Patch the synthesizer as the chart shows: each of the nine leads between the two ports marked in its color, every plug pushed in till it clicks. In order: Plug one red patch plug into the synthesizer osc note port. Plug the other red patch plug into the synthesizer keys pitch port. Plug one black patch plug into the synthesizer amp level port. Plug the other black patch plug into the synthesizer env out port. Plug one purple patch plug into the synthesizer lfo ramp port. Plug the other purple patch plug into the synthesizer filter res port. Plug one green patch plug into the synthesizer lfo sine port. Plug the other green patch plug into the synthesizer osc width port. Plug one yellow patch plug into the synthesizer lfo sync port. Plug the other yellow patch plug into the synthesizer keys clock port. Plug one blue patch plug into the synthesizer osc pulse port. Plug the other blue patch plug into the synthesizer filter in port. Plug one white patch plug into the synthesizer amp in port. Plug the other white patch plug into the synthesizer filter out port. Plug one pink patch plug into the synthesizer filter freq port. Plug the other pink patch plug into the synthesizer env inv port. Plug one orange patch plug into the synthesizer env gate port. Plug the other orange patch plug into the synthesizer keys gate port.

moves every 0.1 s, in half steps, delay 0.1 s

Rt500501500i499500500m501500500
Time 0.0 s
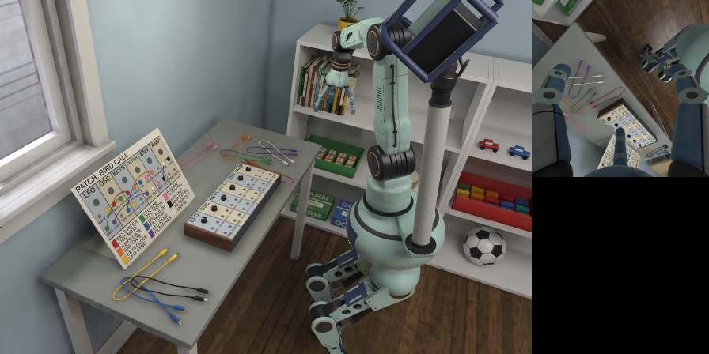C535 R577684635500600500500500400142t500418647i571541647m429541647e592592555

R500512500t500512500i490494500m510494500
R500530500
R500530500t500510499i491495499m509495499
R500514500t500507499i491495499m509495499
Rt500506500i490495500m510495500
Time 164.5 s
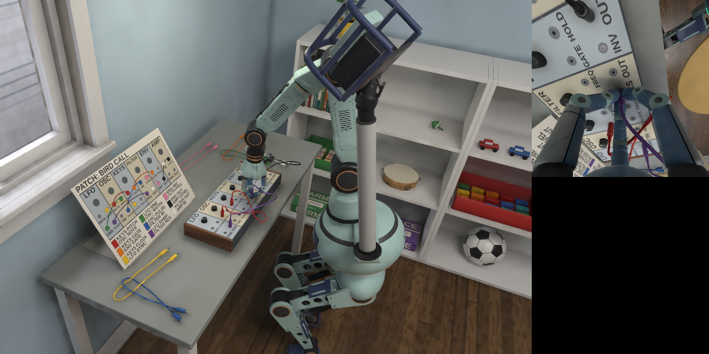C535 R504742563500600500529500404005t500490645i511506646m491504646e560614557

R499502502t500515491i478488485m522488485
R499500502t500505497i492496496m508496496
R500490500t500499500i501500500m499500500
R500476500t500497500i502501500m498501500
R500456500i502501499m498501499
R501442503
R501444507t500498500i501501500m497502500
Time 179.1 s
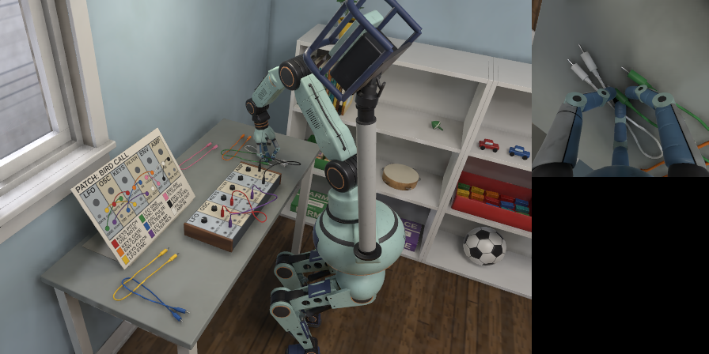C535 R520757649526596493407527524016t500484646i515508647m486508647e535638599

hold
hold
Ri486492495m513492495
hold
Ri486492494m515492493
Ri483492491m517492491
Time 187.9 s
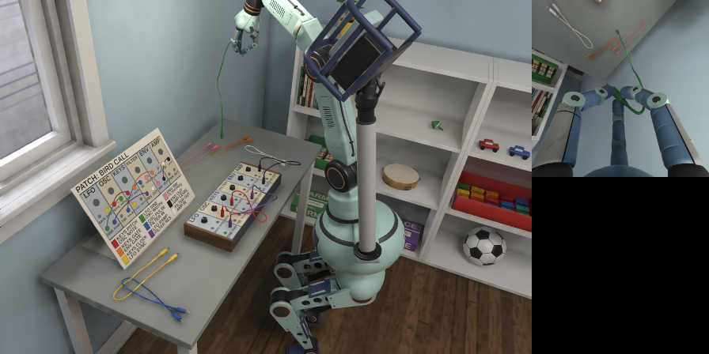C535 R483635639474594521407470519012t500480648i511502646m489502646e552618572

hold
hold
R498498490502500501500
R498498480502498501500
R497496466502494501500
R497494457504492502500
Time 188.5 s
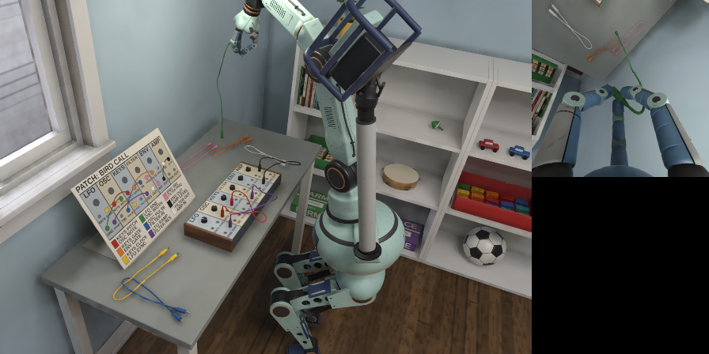C535 R483635637474594522407469518012t500480648i511502646m489502646e553617570

R496492450505490502500
R494492443505486502500
R494492434506484501500
R491490422508480501500
R489488410509478504500
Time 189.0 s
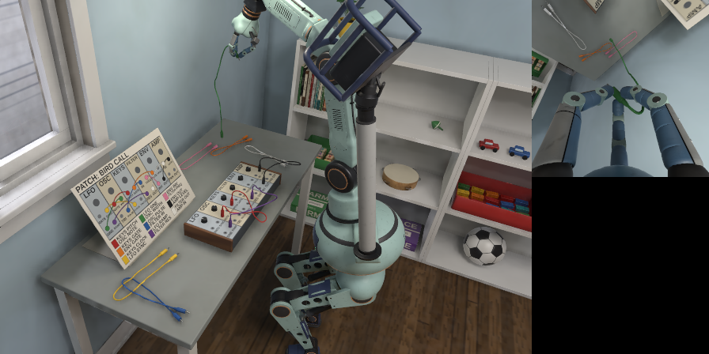C535 R481633623470592523406468506012t500480648i511502646m489502646e560614560

R487488400509474504500
R485490395511470505500
R480490391512468507500
R478490386511466509500
R478490390511464509500
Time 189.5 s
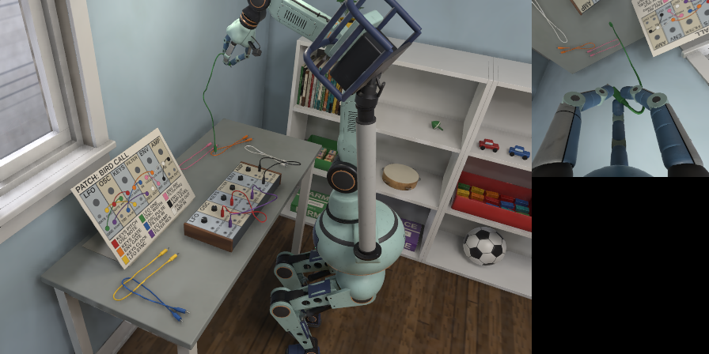C535 R476630593458587525410464475012t500480648i511502646m489502646e575612552

R473492392511462509500
R470494393510460511500
R469496392510460513500
R465498391509460515500
R462498392509460515500
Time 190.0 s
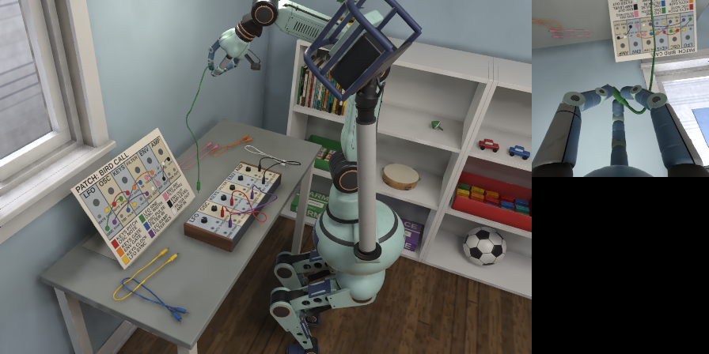C535 R467628563442580517429461441012t500480648i511502646m489502646e583611558

R461500395509460515500
R459500395506458516500
R458502396504460517500
R456502396504462517500
R456502396504462517500
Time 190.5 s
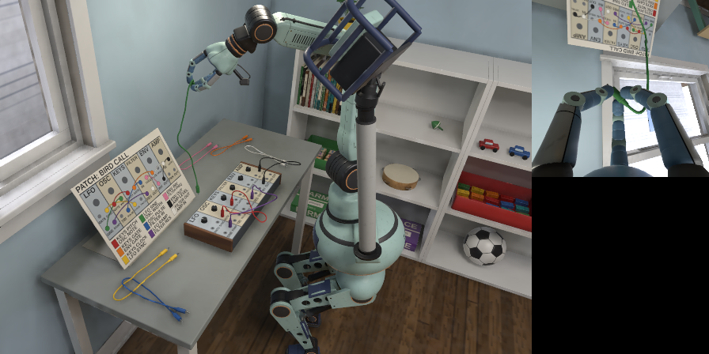C535 R456627534428570499461459418012t500480648i511502646m489502646e579612562

R454502395502462516500
R454502397499464517500
R455504399500468515500
R458502405498470514500
R462502413497472512500
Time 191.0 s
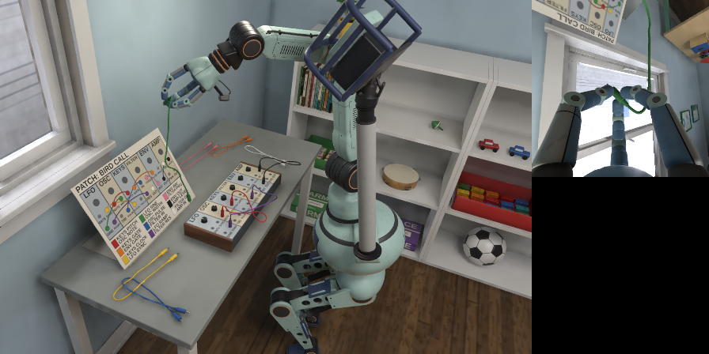C535 R444627505423560476495458410012t500480648i511502646m489502646e568613559

R465502426498478510500
R467502431498480510500
R471502437498482510500
R477502448499486508500
R480500456498490505500
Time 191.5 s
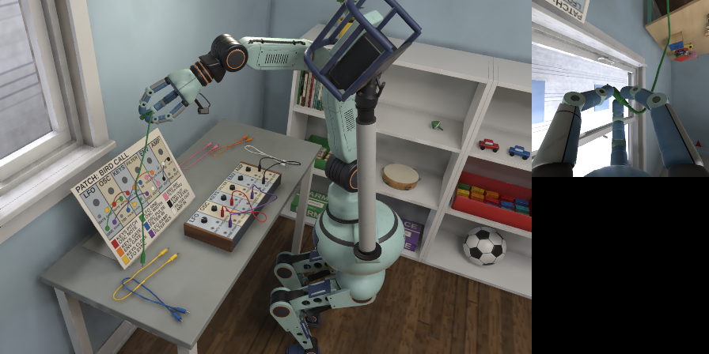C535 R435627485425552461516457411012t500480648i511502646m489502646e557615552

R484500467498492504500
R488500473499494502500
R493500482
R496500489497498501500
R498500495
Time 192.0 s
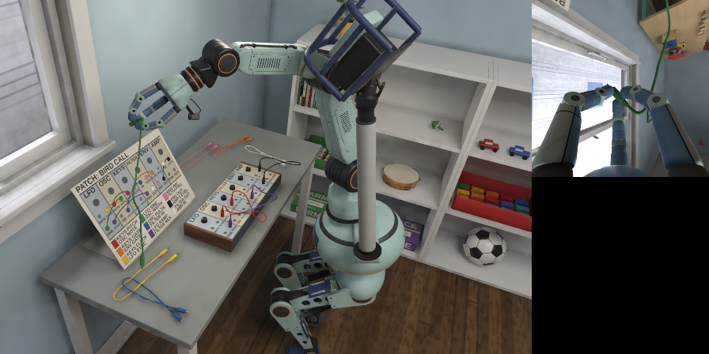C535 R432627477426551456522457412012t500480648i511502646m489502646e551617548

R499500497
hold
hold
hold
hold
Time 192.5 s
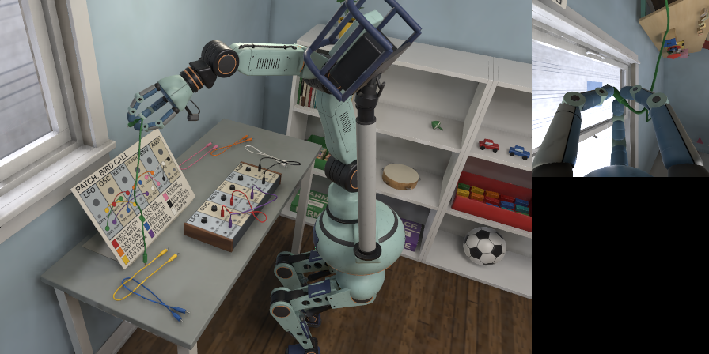C535 R432627477426550456523456413012t500480648i511502646m489502646e551617548

hold
hold
hold
hold
hold
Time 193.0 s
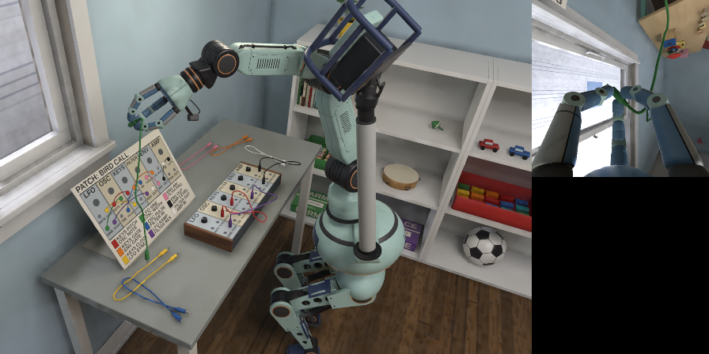C535 R432627477426550456523456413012t500480648i511502646m489502646e551617548

hold
hold
hold
hold
hold
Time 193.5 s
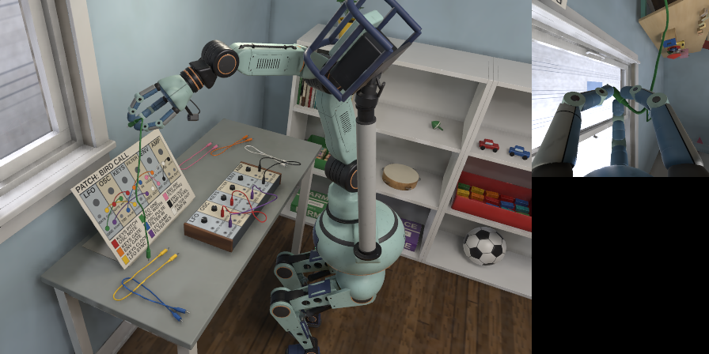C535 R432627477426550456523456413012t500480648i511502646m489502646e551617548

hold
hold
hold
hold
hold
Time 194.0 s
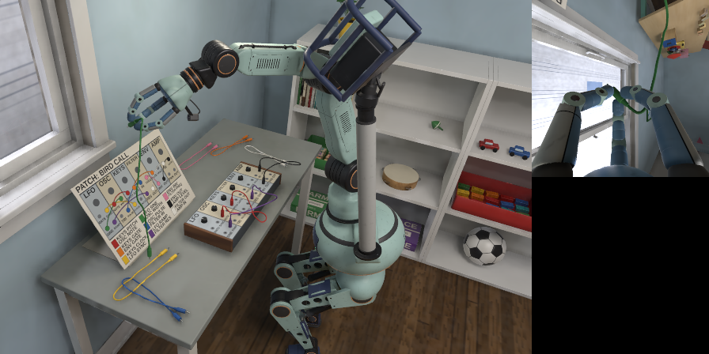C535 R432627477426550456523456413012t500480648i511502646m489502646e551617548

hold
hold
R500504500
R500522500
R500544500
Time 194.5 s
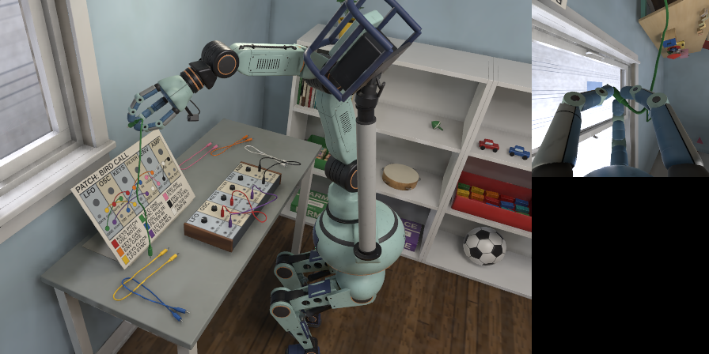C535 R432628477426550456523456413012t500480648i511502646m489502646e551617548

R500570500
R500590500
R500606500500496496500
R499618502500492491500
R497622503499486487500
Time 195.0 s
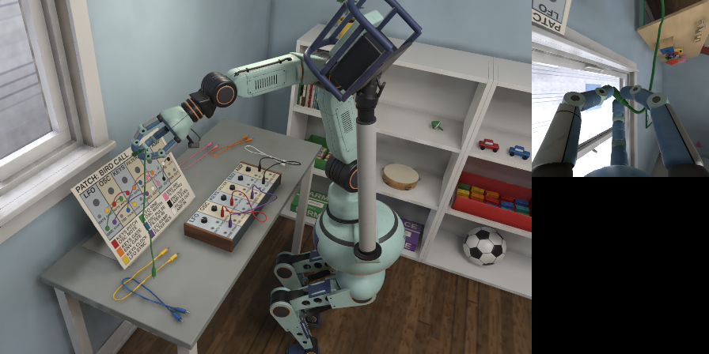C535 R432651477428551454524456414012t500480648i511502646m489502646e552617549

R498622504498480480500
R508620512499476473500
R521610522499472471500
R542598538498468469500
R561578551498468469500
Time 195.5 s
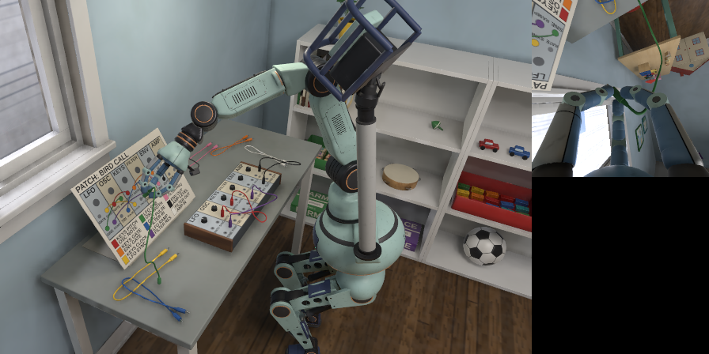C535 R434681479448563442530449419012t500480648i511502646m489502646e544620548

R576560562499466467500
R585546570500464465500
R585538570503466464500
R589540572504466465500
R587544571506466466500
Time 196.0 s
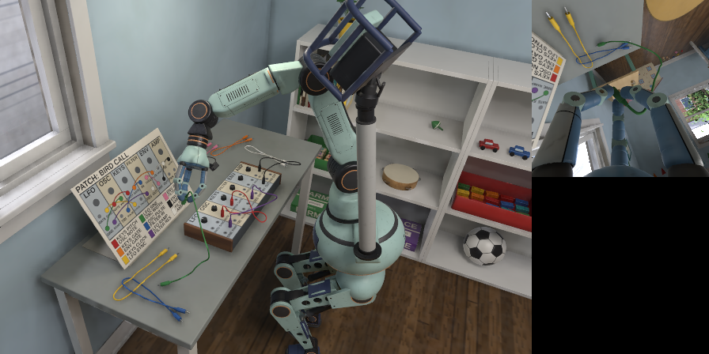C535 R458698497492572431536437431012t500480648i511502646m489502646e543621553

R583550569507466468500
R576568562507468470500
R562584549508472473500
R542594534508478477500
R527596523506482481500
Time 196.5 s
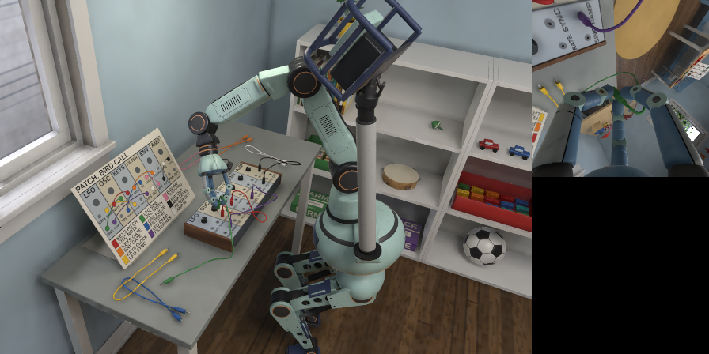C535 R479716513529572437536430438012t500480648i511502646m489502646e536624556

R514582513505488489500
R508562508
R505540504
R504526502
R500516500
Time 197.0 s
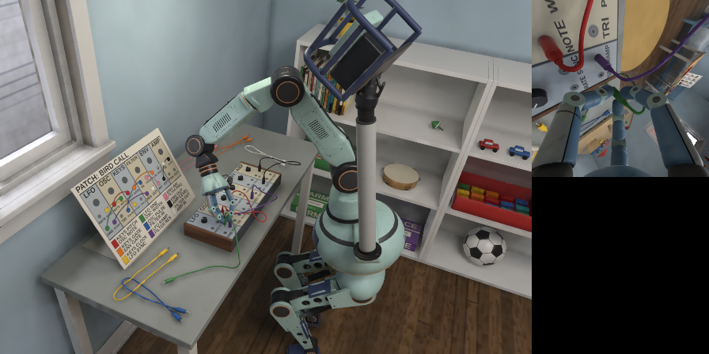C535 R482733515538571440536429439012t500480648i511502646m489502646e524632555

R500506500
R500502500
hold
hold
R503508499
R506518496
